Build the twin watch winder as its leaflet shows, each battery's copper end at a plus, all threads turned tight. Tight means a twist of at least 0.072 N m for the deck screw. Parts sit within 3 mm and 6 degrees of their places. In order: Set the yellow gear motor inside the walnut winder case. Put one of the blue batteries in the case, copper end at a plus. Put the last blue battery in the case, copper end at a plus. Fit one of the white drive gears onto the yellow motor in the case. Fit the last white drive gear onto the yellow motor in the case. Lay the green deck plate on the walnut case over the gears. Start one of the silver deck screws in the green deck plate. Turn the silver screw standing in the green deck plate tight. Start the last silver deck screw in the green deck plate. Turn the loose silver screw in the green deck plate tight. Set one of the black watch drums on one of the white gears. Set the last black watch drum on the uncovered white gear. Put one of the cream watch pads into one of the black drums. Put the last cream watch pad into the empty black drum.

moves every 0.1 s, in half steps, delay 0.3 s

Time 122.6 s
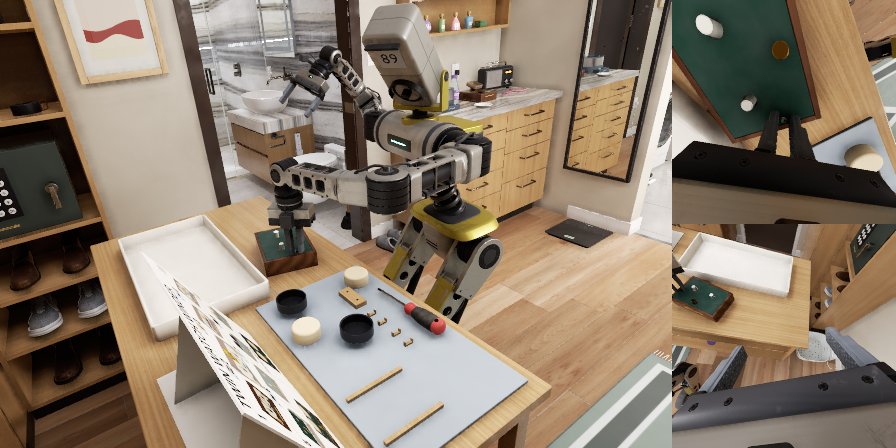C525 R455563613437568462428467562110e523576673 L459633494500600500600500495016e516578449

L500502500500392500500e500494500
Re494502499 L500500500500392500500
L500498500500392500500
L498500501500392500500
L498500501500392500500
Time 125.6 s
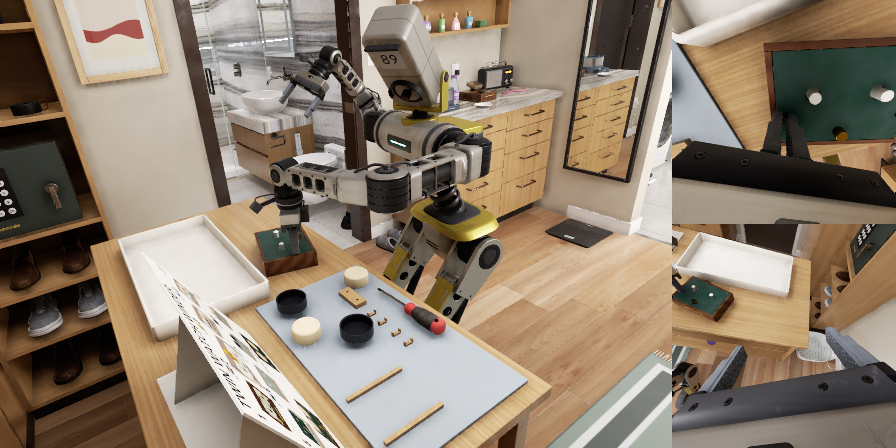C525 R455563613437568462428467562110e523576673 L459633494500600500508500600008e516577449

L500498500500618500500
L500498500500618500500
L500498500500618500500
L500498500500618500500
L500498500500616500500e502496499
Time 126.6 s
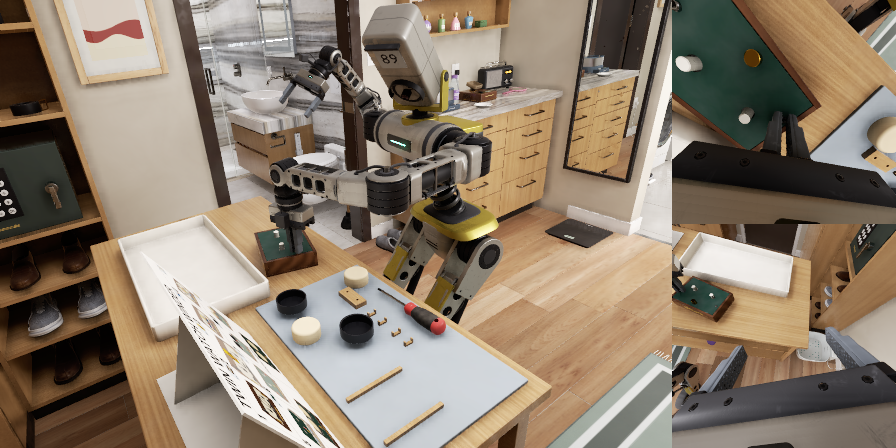C525 R455563613437568462428467562110e523576673 L459633494500600500575500433008e516578449

L500498500500610500500
L500498500500568500500
L500498500500524500500
hold
hold
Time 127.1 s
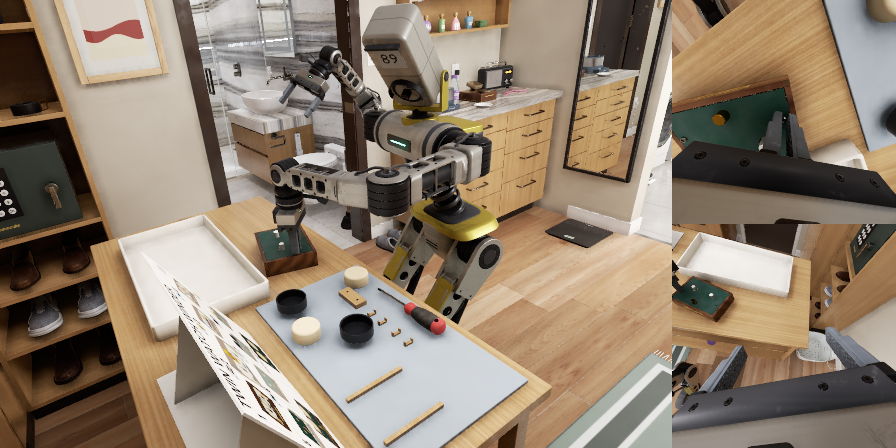C525 R455563613437568462428467562110e523576673 L459633494500600500475500403008e516579449

hold
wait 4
L500496500500500500510
L500496500500500500508
hold
hold
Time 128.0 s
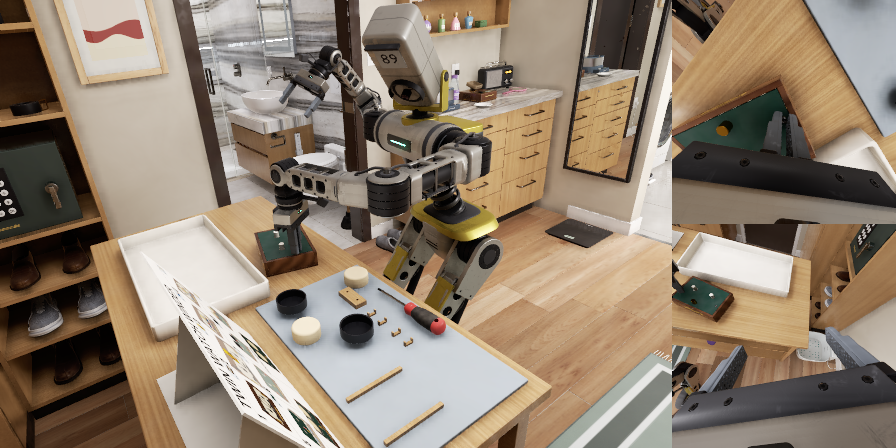C525 R455563613437568462428467562110e523576673 L459633494500600500465500406008e516579449

L500502500500474500500
L500502500500426500500
L501502502500394500500
L501500502500384500500e500494500
L500500500500382500500
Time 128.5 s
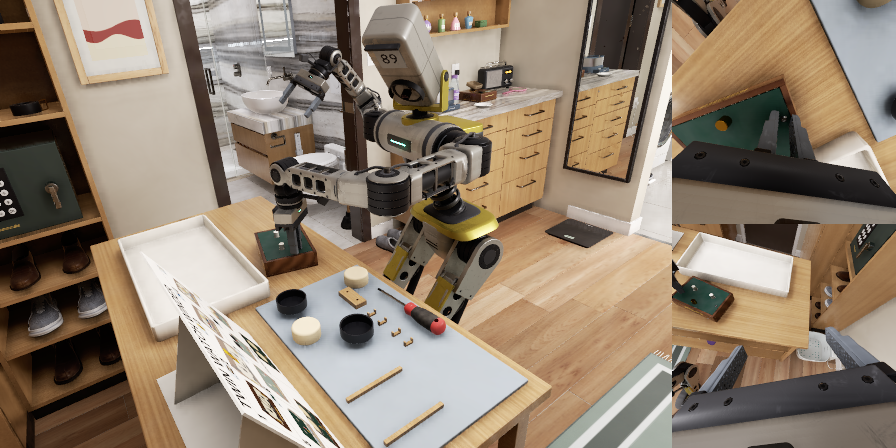C525 R455563613437568462428467562110e523576673 L459633494500600500480500402016e516578449

L500500500500382500500
L500500500502384499500
L500500500500384500500
L500500500500382500500
L500500500500382500500
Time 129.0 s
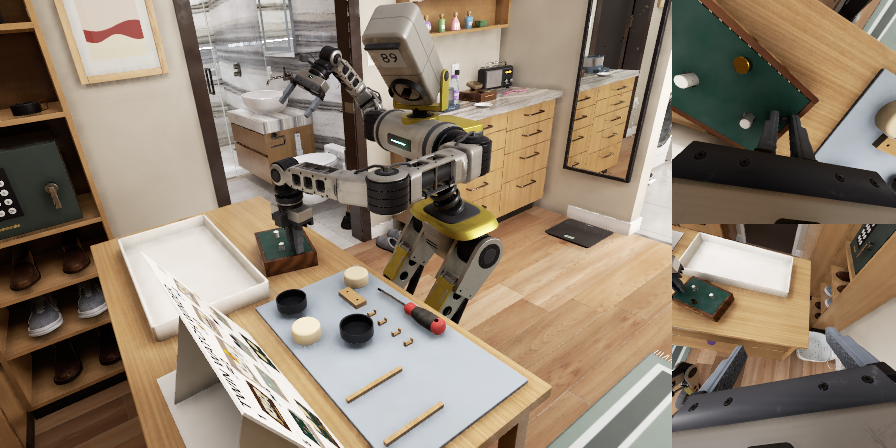C525 R455563613437568462428467562110e523576673 L459633494500600500585500447016e516578449

Re500502500 L500500500500382500500e502492499
L500500500500384500500
L500498500500384500500
L500498500500382500500
L500500500500382500500
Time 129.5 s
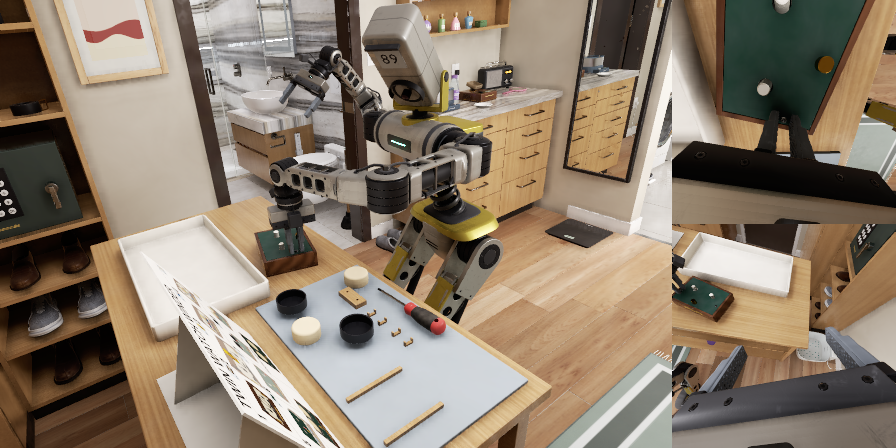C525 R455563613437568462428467562110e523576673 L459633494500600500585500552016e516577449

L500500500500384500500
L500500500498384501500
L500500500498382501500
L500500500500382500500
L500500500500382500500
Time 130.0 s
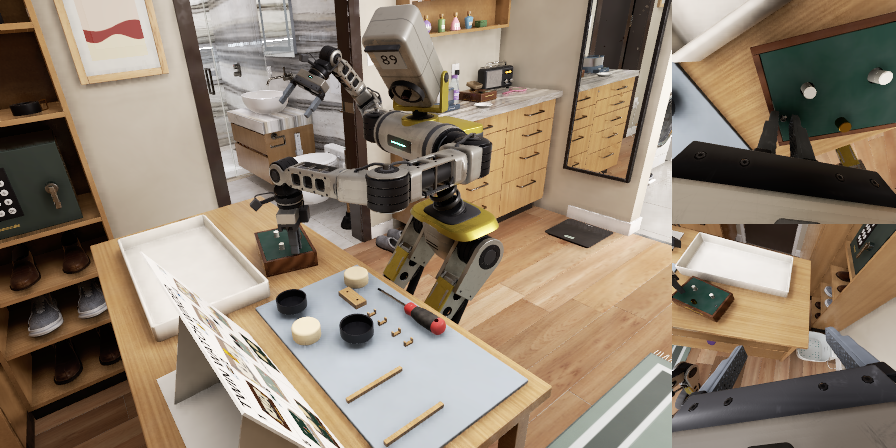C525 R455563613437568462428467562110e523576673 L459633494500600500502500600016e516577449

L499500498500384500500
L500500500500384500500e502494499
Re496504501 L500500500500382500500
L500500500500382500500
L500500500500410500484
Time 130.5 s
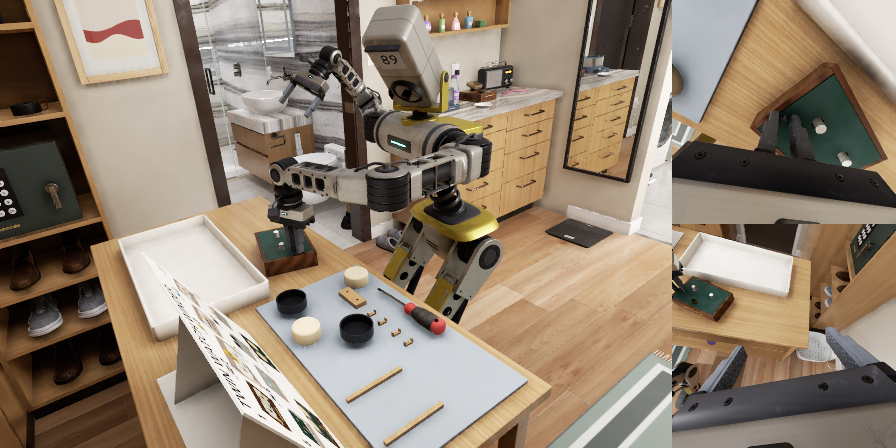C525 R455563613437568462428467562110e523576673 L459633494500600500407500536016e516576449

L500500500500458500500
L500500500500490500500
hold
L500500500500526500500
L500500500500574500500
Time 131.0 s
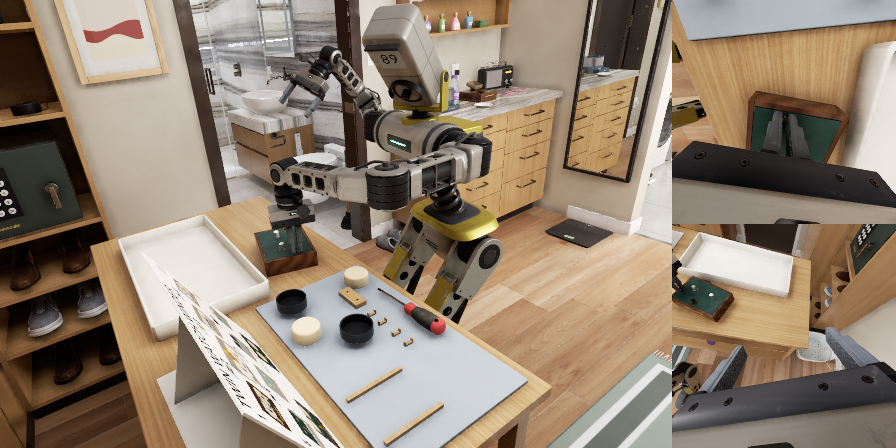C525 R455563613437568462428467562110e523576673 L459633494500600500404500473008e516576449

L500500500500606500500
L500500500500616500500
L500500500500616500500
L500500500500616500500
L500500500500618500500
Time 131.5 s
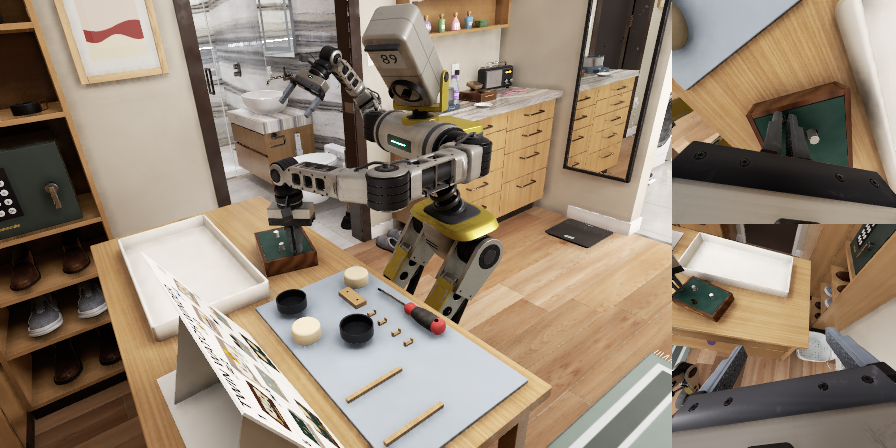C525 R455563613437568462428467562110e523576673 L459633494500600500409500541008e516576449

L500500500500618500500
L500500500500618500500
L500500500500618500500
L498500501500616500500e502498499
L498500501500616500500
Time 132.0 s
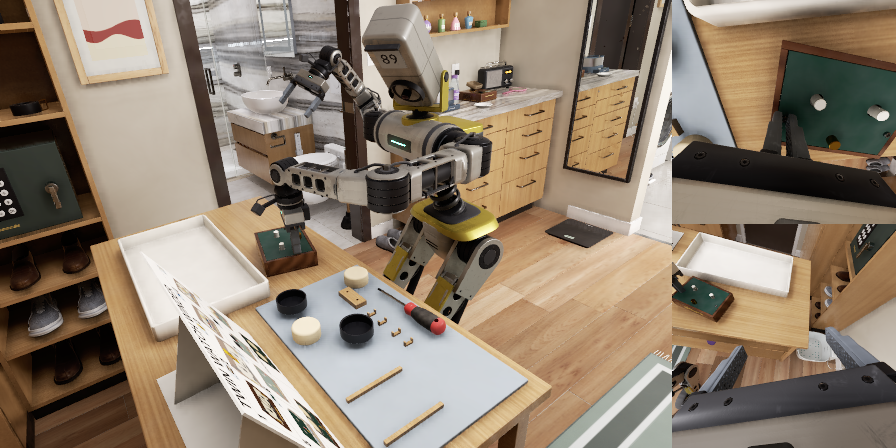C525 R455563613437568462428467562110e523576673 L459633494500600500497500600008e516577449

L498500501500618500500
L500500500500618500500
L500500500500618500500
L500500500500616500500
L498500501500616500500
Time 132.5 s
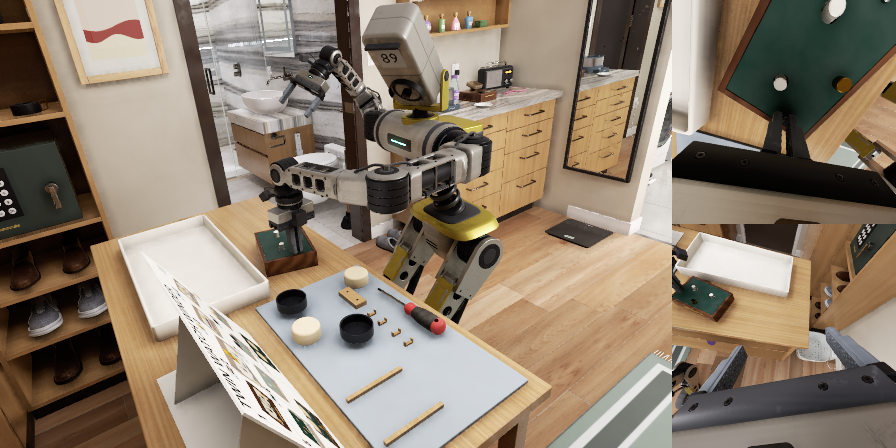C525 R455563613437568462428467562110e523576673 L459633494500600500582500557008e516577449

L500500500502618499500
L500500500502618499500
L500500500500616500500
L500500500500616500500
L500500500500618500500
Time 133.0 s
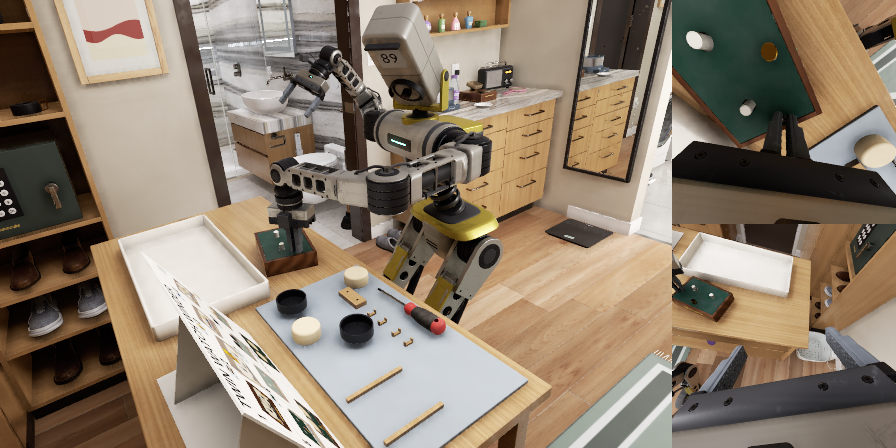C525 R455563613437568462428467562110e523576673 L459633494500600500587500451008e516578449

L500500500500618500500
L500500500500618500500
L500500500500590500500
L500500500500542500500
hold
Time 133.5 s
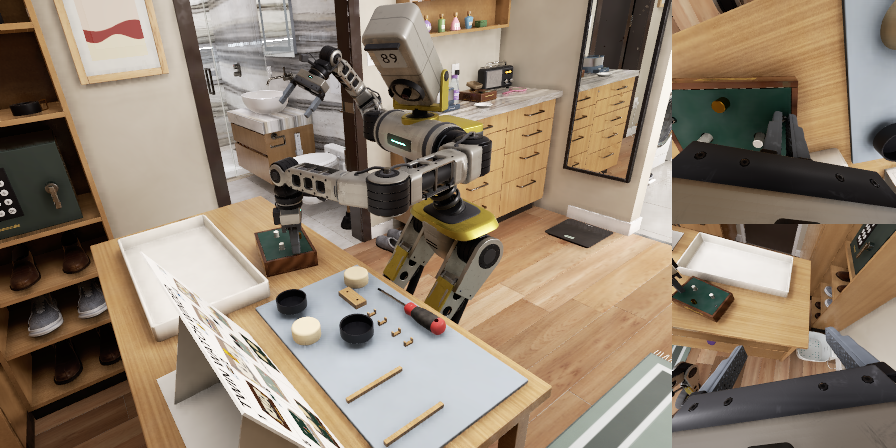C525 R455563613437568462428467562110e523576673 L459633494500600500495500400008e516578449

L500500500500502500500
hold
hold
L500500500500500500510
L500500500500500500508
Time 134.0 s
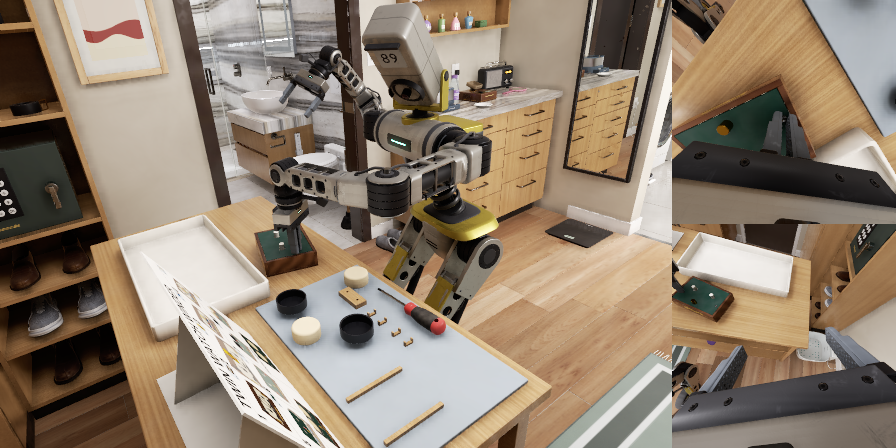C525 R455563613437568462428467562110e523576673 L459633494500600500465500406008e516579449

hold
hold
L500500500500474500500
L500500500500428500500
L500500500500396500500e502494499
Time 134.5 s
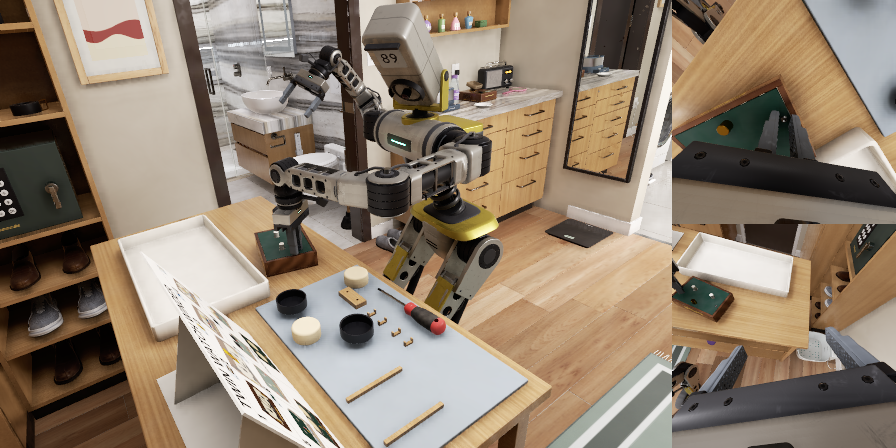C525 R455563613437568462428467562110e523576673 L459633494500600500465500406016e516579449

L500500500500388500500
L500500500500388500500
L500500500500388500500
L500500500500386500500
L500500500500386500500
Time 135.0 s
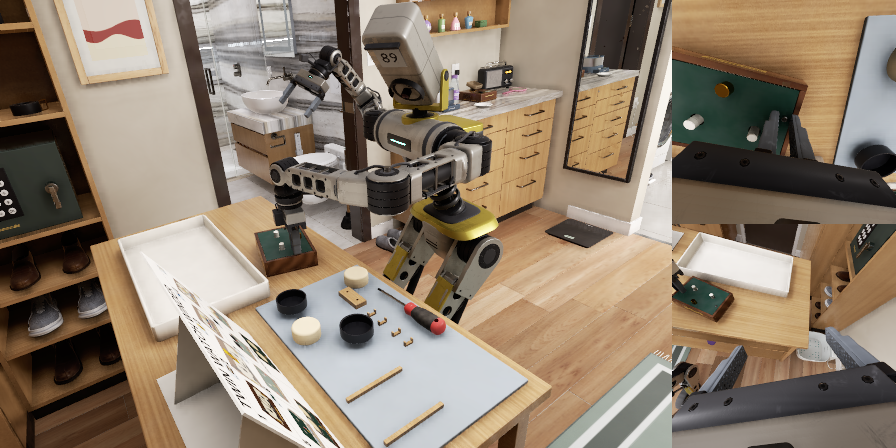C525 R455563613437568462428467562110e523576673 L459633494500600500541500409016e516578449

L500500500500388500500
Re500502500 L500500500500388500500e500492500
L500500500500386500500
L500498500500386500500
L500498500500388500500
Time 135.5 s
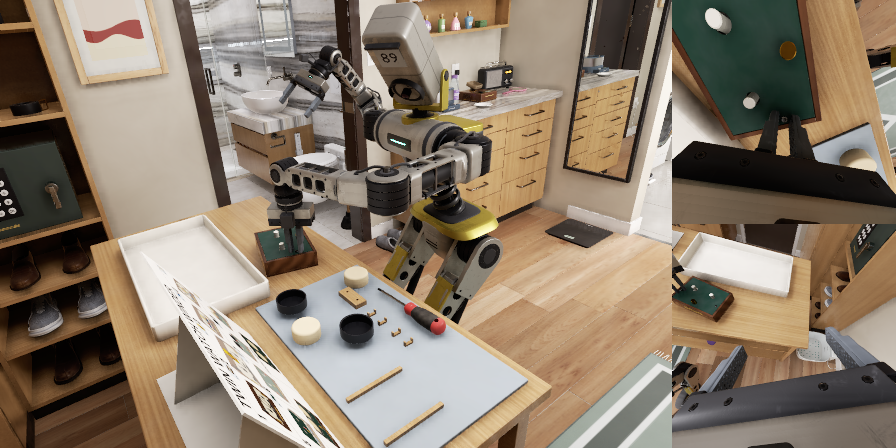C525 R455563613437568462428467562110e523576673 L459633494500600500600500493016e516578449

L500500500500388500500
L500500500500386500500
L500500500501386502500
L500500500500388500500
L500500500500388500500
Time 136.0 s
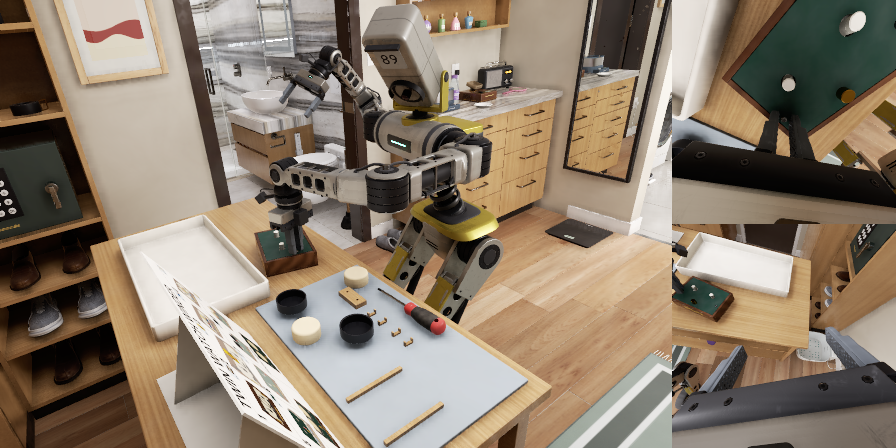C525 R455563613437568462428467562110e523576673 L459633494500600500554500584016e516577449

L500500500500386500500
L500500500500386500500
L500500500500388500500e502494499
Re494502499 L500500500500388500500
L500500500500386500500
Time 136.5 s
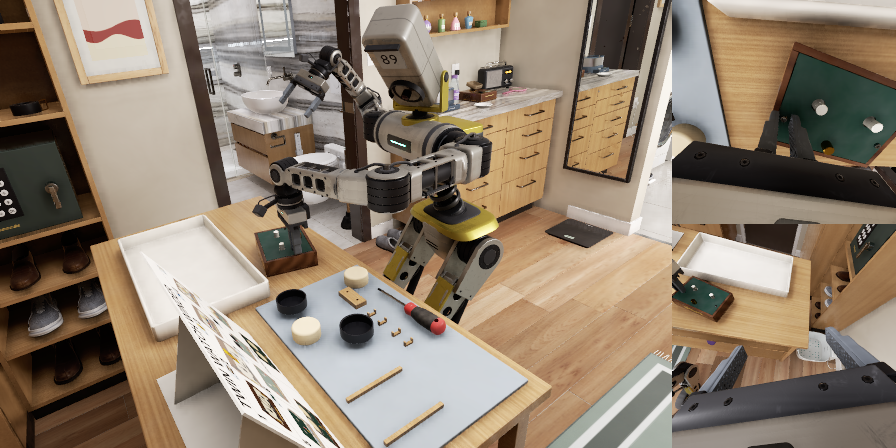C525 R455563613437568462428467562110e523576673 L459633494500600500442500582016e516577449

L500500500500386500500
L500500500500388500500e500492500
L500500500500388500500
L500500500500412500484
L500500500500458500500
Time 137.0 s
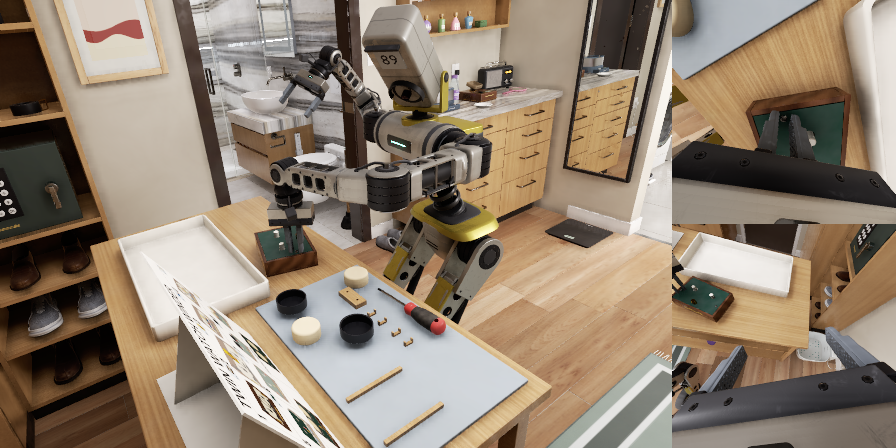C525 R455563613437568462428467562110e522576673 L459633494500600500400500499016e516576449

hold
hold
L500500500500526500500
L500500500500572500500
L500500500500604500500
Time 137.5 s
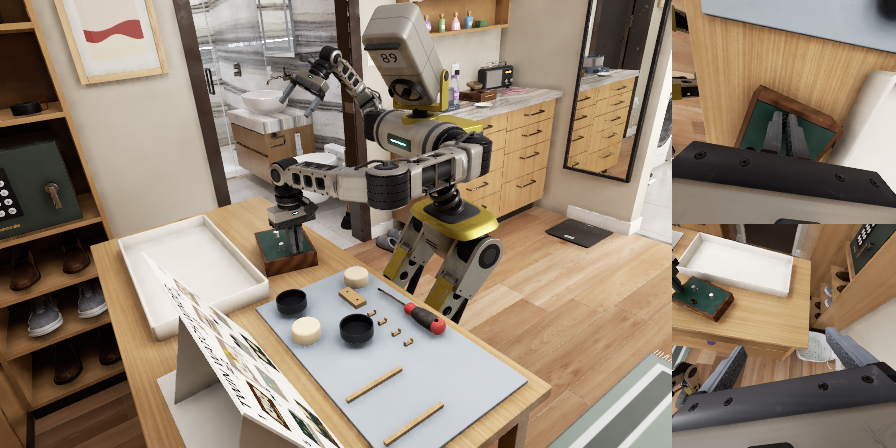C525 R455563613437568462428467562110e523576673 L459633494500600500413500451007e516575449

L500500500500612500500
L500500500500614500500
L500500500500614500500
L500500500500614500500
L500500500500616500500
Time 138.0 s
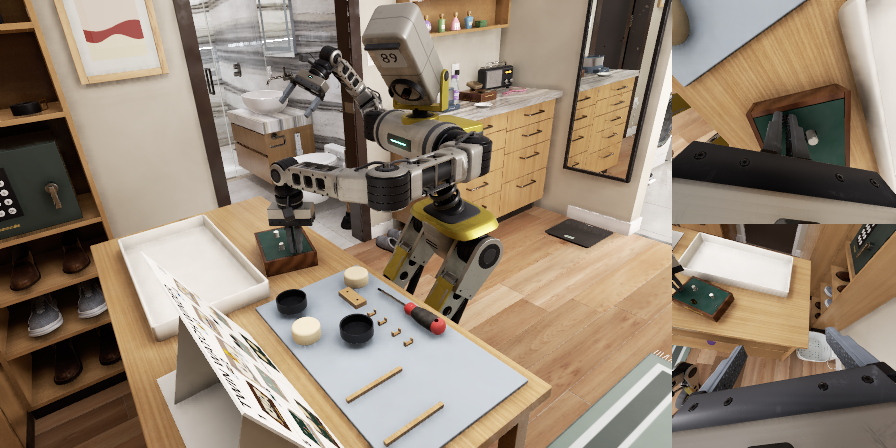C525 R455563613437568462428467562110e523576673 L459633494500600500407500537007e516576449

L500500500500616500500
L500500500500614500500
L500500500498614501500
L500500500498614501500
L500500500500614500500
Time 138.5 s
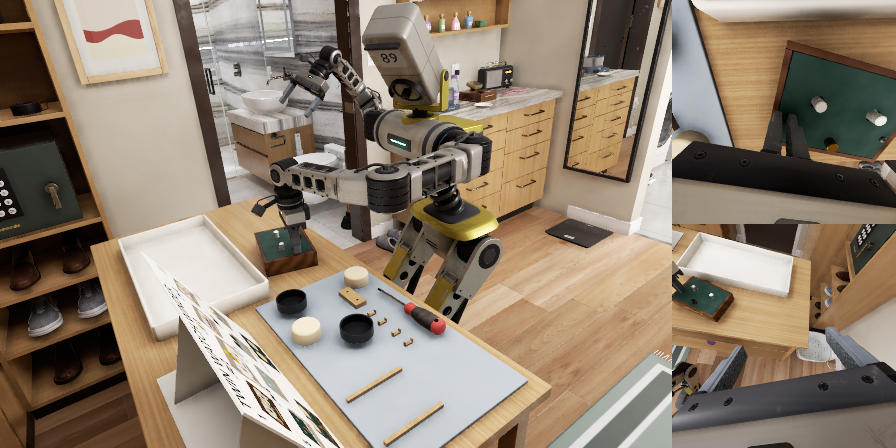C525 R455563613437568462428467562110e523576673 L459633494500600500479500598007e516577449

L500500500500614500500
L500500500500614500500
L500500500500616500500
L500500500500616500500
L500500500500614500500
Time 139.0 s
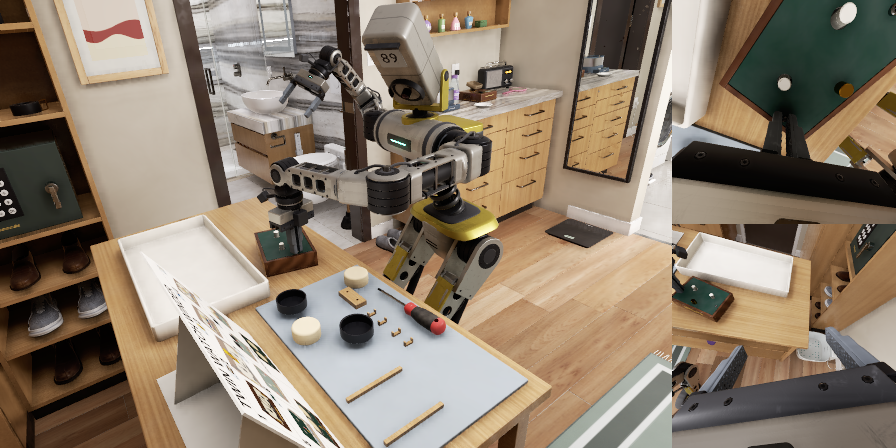C525 R455563613437568462428467562110e523576673 L459633494500600500577500564007e516578449

L500500500500614500500
L500500500500614500500
L500500500500614500500
L500500500500614500500
L500500500500614500500
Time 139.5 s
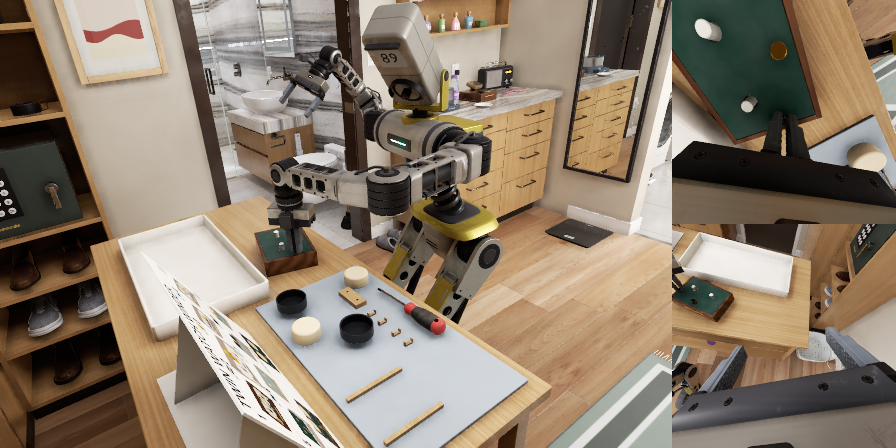C525 R455563613437568462428467562110e523576673 L459633494500600500592500462007e516578449

L500500500500614500500
L500500500498616501500
L500500500498616501500
L500500500500588500500
L500500500499542498500
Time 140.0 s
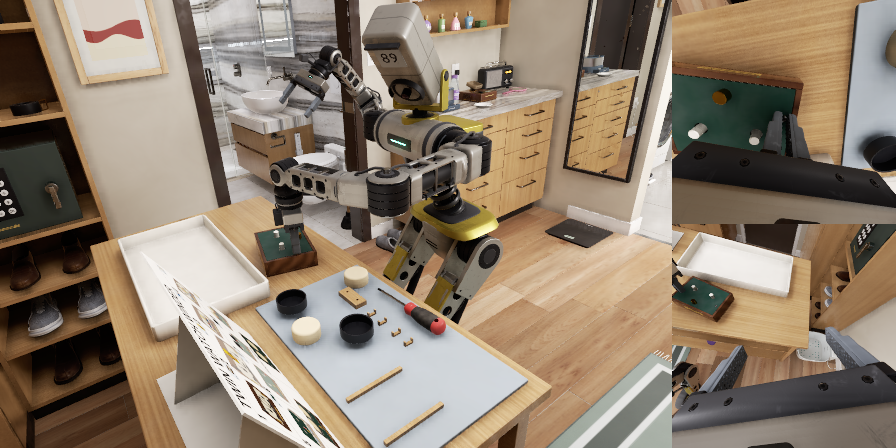C525 R455563613437568462428467562110e523576673 L459633494500600501509501400007e516579449

hold
hold
hold
hold
hold
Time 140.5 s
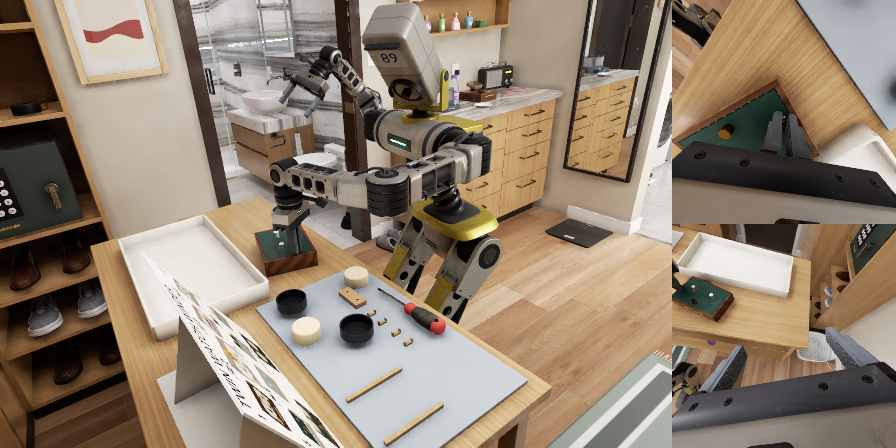C525 R455563613437568462428467562110e523576673 L459633494500600500459500409008e516579449

hold
L500502500
hold
hold
L500502500500500500510
L500502500500500500509
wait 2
L500498500500476500500
L500498500500432500500
Re500502500 L500500500500402500500e502492499
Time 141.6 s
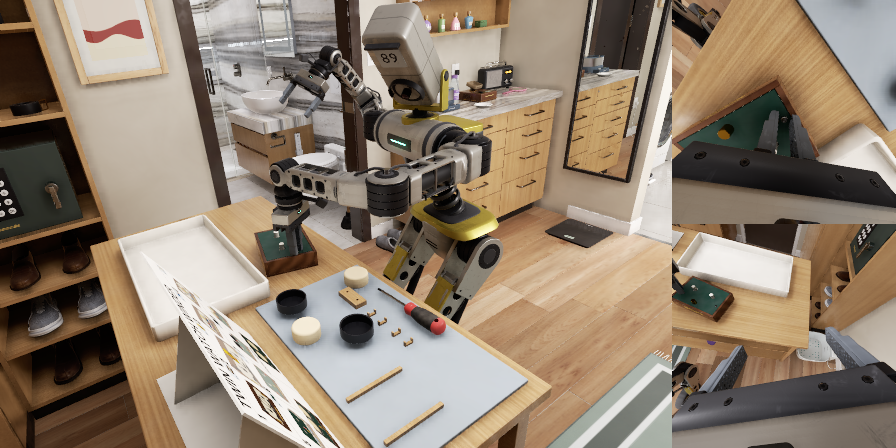C525 R455563613437568462428467562110e523576673 L459633494500600500459500409017e516579449

L500500500500392500500
L500500500500392500500
L500498500500392500500
L500500500500392500500
L500500500500392500500
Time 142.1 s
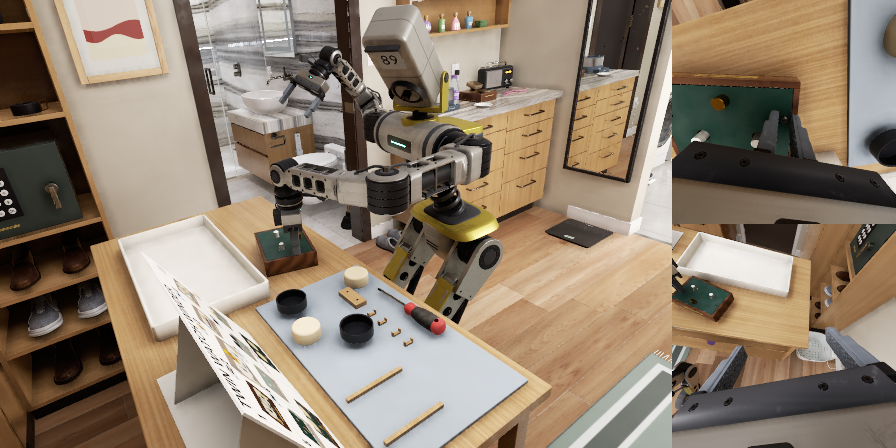C525 R455563613437568462428467562110e523576673 L459633494500600500532500405017e516578449

L500500500500390500500
L500500500500390500500
L500500500500392500500
L500500500500392500500
L500500500500392500500
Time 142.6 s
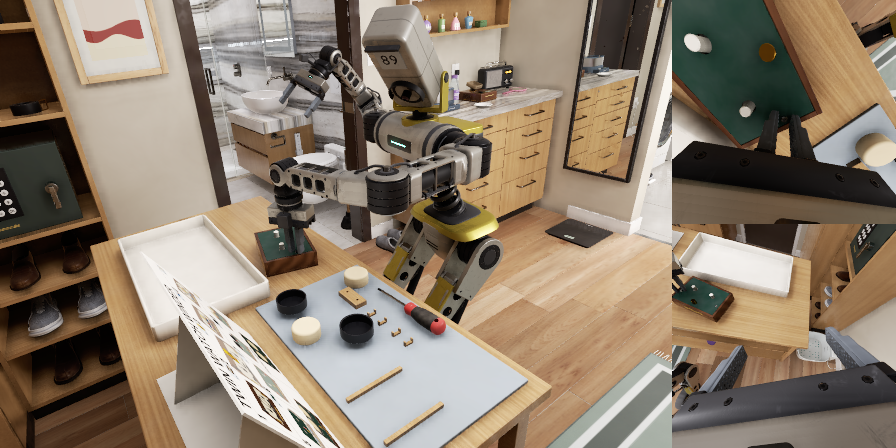C525 R455563613437568462428467562110e523576673 L459633494500600500598500479017e516578449

L500500500500392500500
L500500500500392500500
L500500500500392500500
L500500500498392501500
L500500500498392501500e500492500
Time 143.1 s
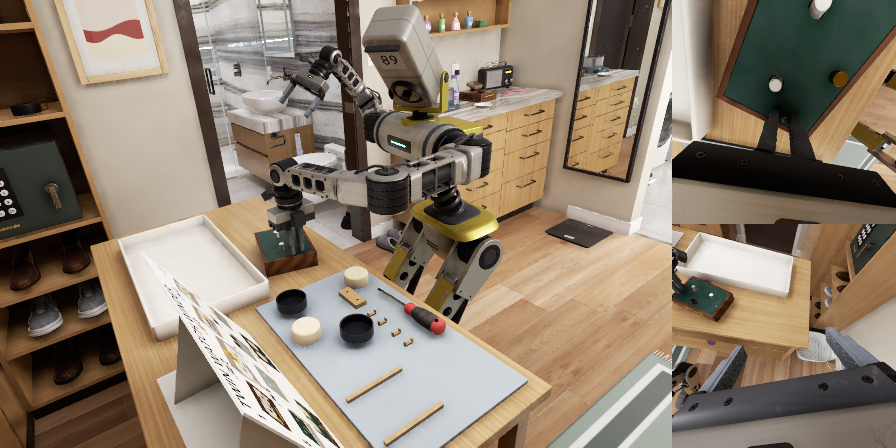C525 R455563613437568462428467562110e523576673 L459633494500600500569500573017e516578449

Re496504501 L500500500500392500500
L500500500500390500500
L500502500500390500500
L500500500500392500500
L500500500500392500500
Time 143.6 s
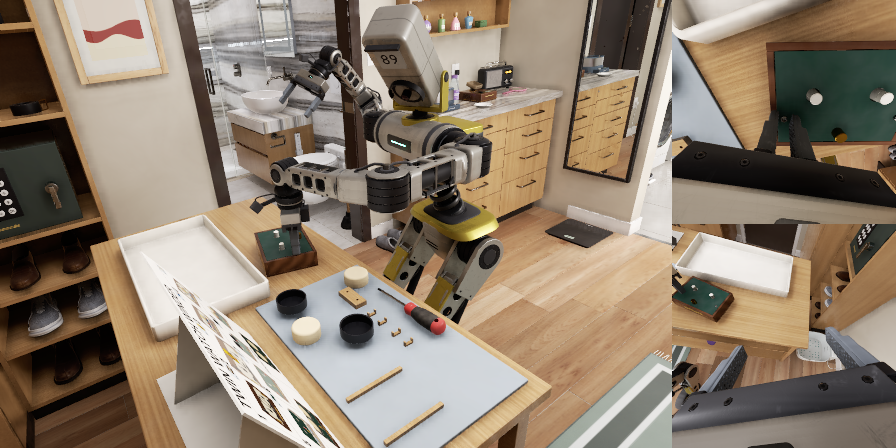C525 R455563613437568462428467562110e523576673 L459633494500600500483500599017e516577449

L500500500500392500500
L500500500500392500500
L500500500500392500500
L500500500500416500484e502494499
L500500500500460500500
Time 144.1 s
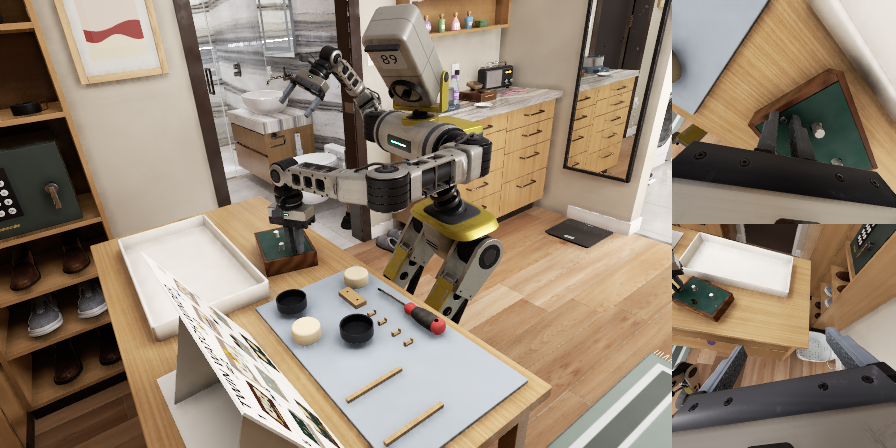C525 R455563613437568462428467562110e523576673 L459633494500600500403500526017e516577449

L500500500500490500500
hold
L500500500500526500500
L500500500500568500500
L500500500500598500500
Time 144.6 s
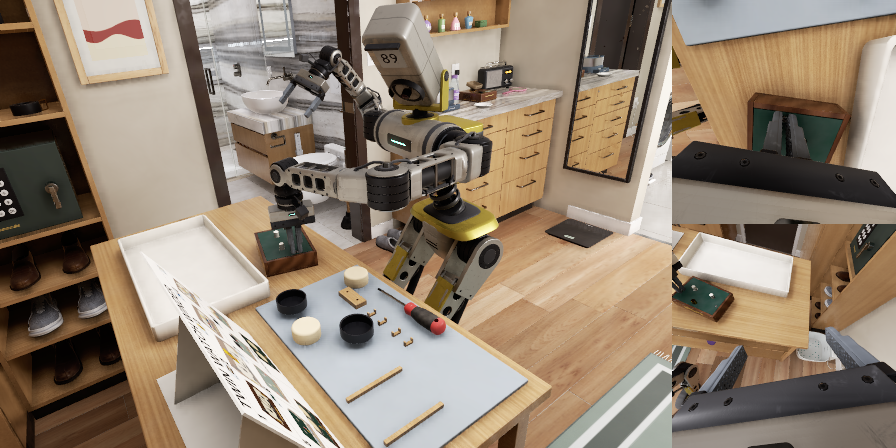C525 R455563613437568462428467562110e523576673 L459633494500600500403500478007e516576449

L500500500500608500500
L500500500500608500500
L500500500500608500500
L500500500500608500500
L500500500500608500500
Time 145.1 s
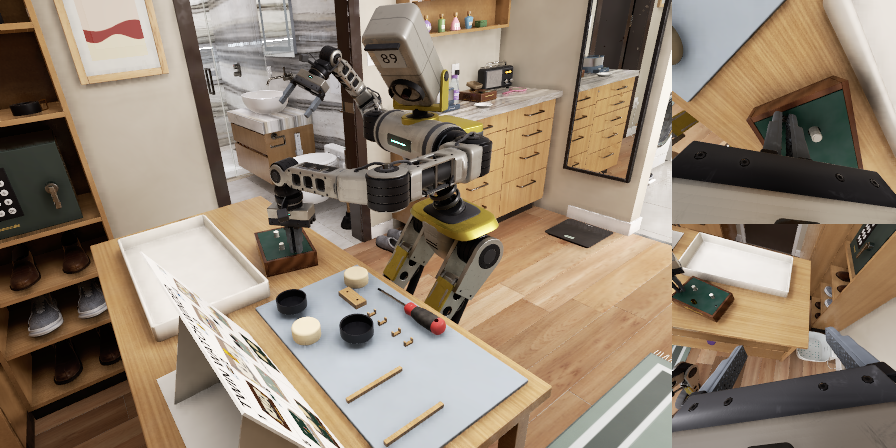C525 R455563613437568462428467562110e523576673 L459633494500600500409500541007e516576449

L500500500500608500500
L500500500500608500500
L500500500500608500500
L500500500500610500500
L500500500500610500500
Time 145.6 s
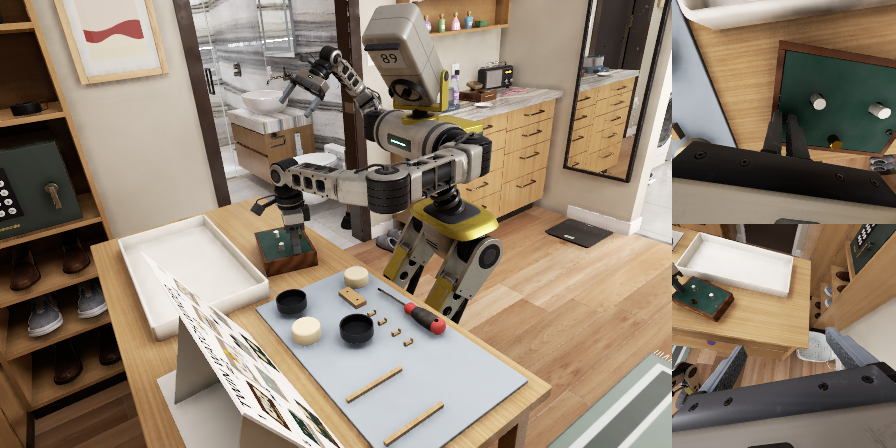C525 R455563613437568462428467562110e523576673 L459633494500600500488500599007e516577449

L500500500500608500500
L500500500500608500500
L500500500500608500500
L500500500500608500500
L500500500500608500500
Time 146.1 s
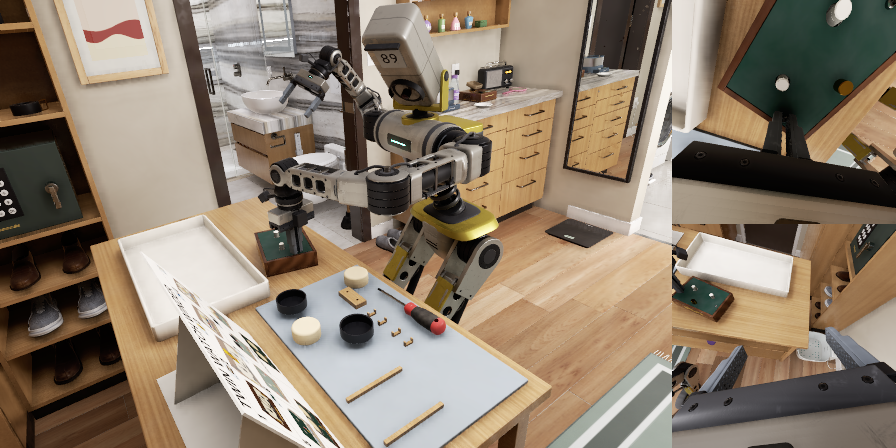C525 R455563613437568462428467562110e523576673 L459633494500600500585500553007e516578449

L500500500500608500500
L500500500500608500500
L500500500500610500500
L500500500500610500500
L500500500500608500500
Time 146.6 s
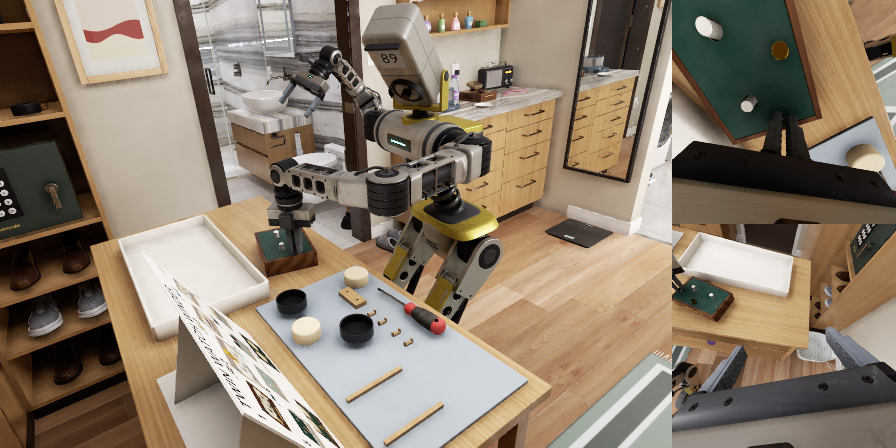C525 R455563613437568462428467562110e523576673 L459633494500600500589500455007e516579449

L500500500500608500500
L500500500500600500500
L500500500500582500500
L500500500500560500500
L500500500500542500500
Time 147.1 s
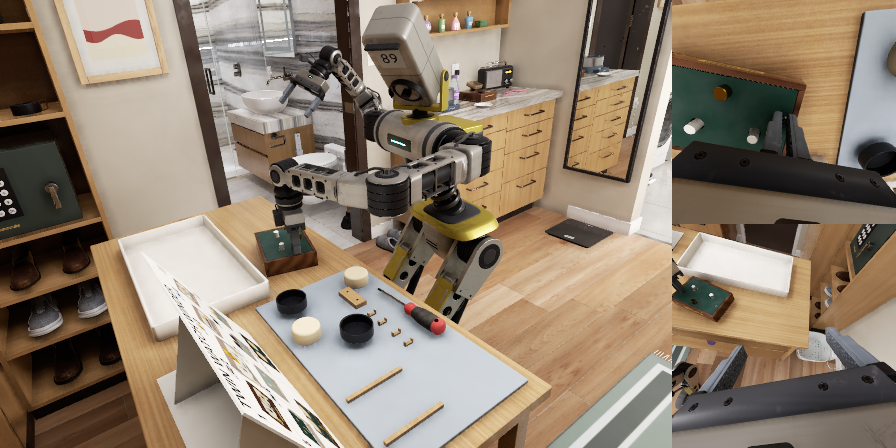C525 R455563613437568462428467562110e523576673 L459633494500600500517500402008e516579449

L500500500500526500500
hold
hold
L500500500500500500510
hold
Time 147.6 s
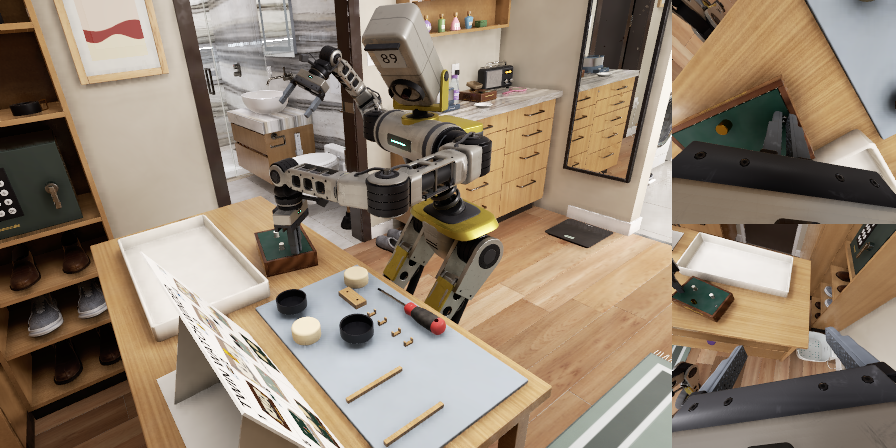C525 R455563613437568462428467562110e523576673 L459633494500600500465500406008e516579449

hold
hold
L502474496
L505452491500494500500e505466496
L514460476501468494500e515474486
L525482460503442488500
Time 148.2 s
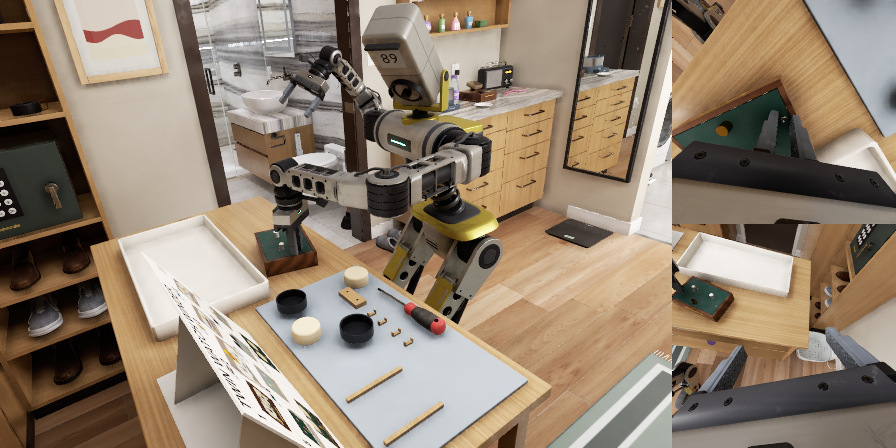C525 R455563613437568462428467562110e523576673 L459633494500600500465500406018e516579449

L529496449505428486500
L532500447503426485500
L531500448503428485500
L531500448503426485500
L531500448503426485500
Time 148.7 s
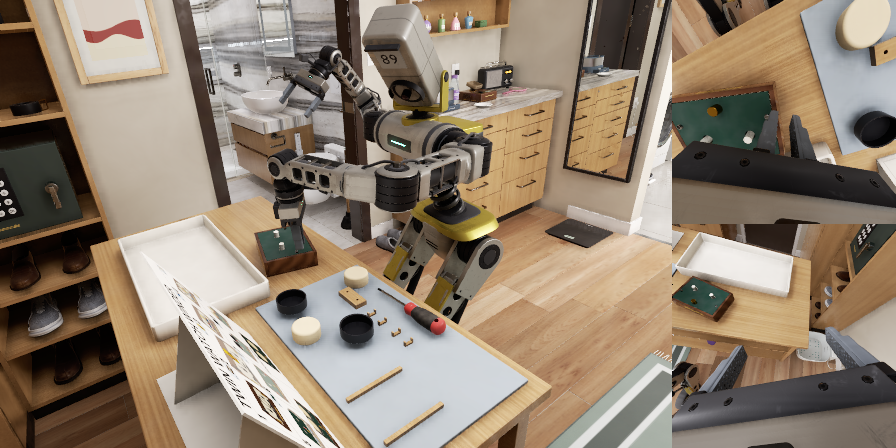C525 R455563613437568462428467562110e523576673 L465626485508600504509503400018e522575443

L529498447505428486500
L528498448507428489500
L527500451511426494500e560500466
L526500452515426496500
L525498450515428496500
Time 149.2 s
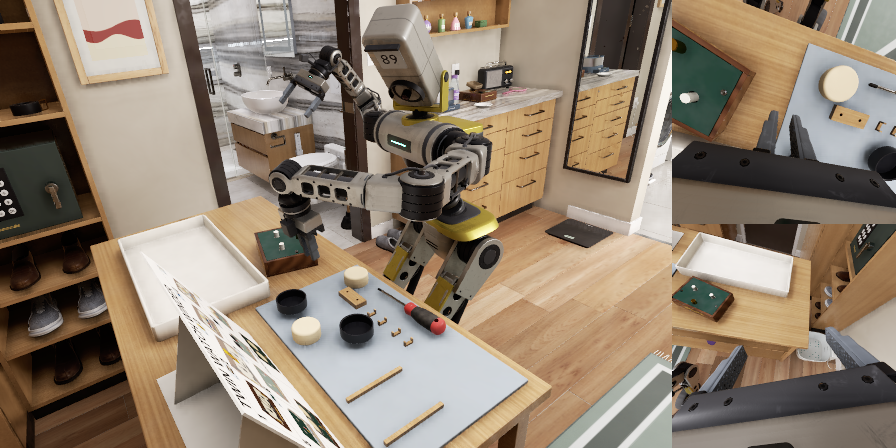C525 R455563613437568462428467562110e523576673 L473625470514598517572501430018e534577434

L522498450515428496500
L522500447513428497500
L522498447514428499500
L522498447514426499513
L521500446514426502500
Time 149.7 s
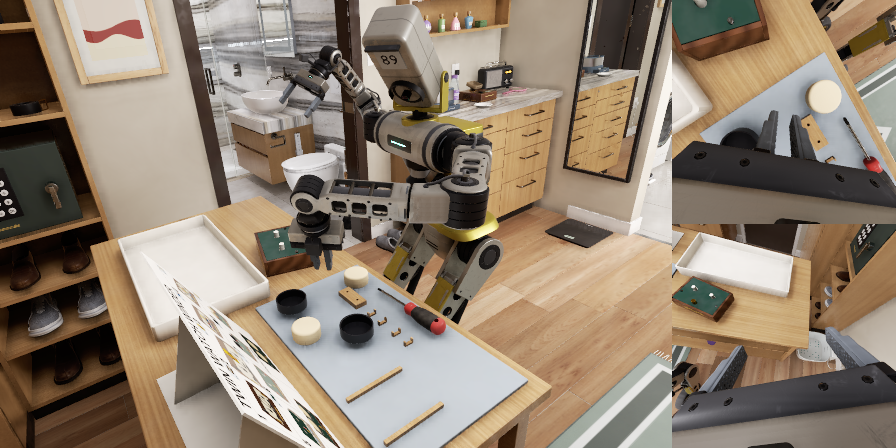C525 R455563613437568462428467562110e522576673 L479625458502594533599503487018e550578427

L520498444512428506517
L518498442510428510500
L519498440507428512518
L520498438507426512500
L520498438507426512517
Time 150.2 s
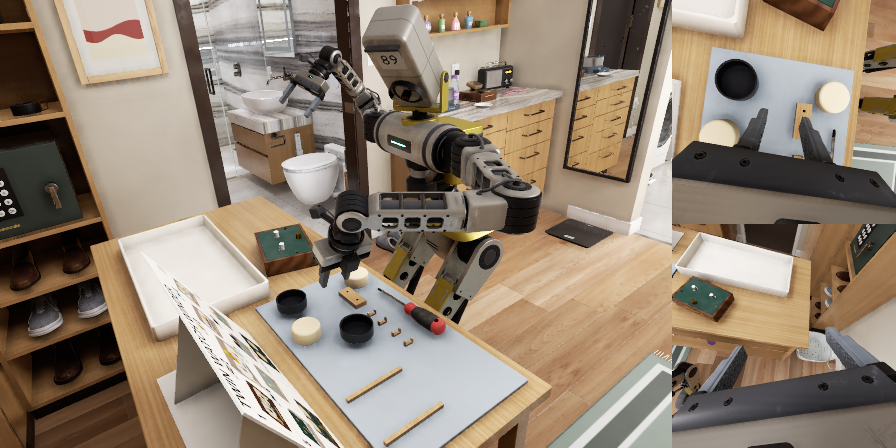C525 R455563613437568462428467562110e522576673 L485625443474589537584502554047e571580424

L522498437507428512500
L523498439507430512508
L519510450507444509500
L513520467505462506500
L506514482502480503500
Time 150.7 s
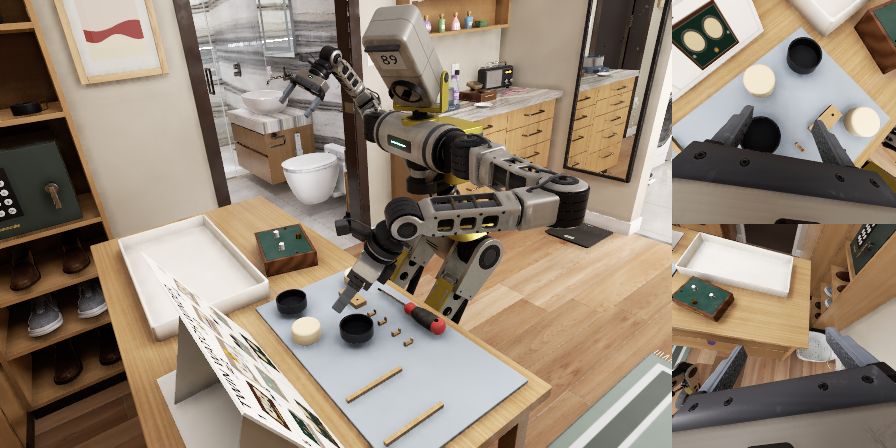C525 R455563613437568462428467562110e522576673 L491624426445582514529503596082e593580427

hold
L500500500
hold
hold
hold
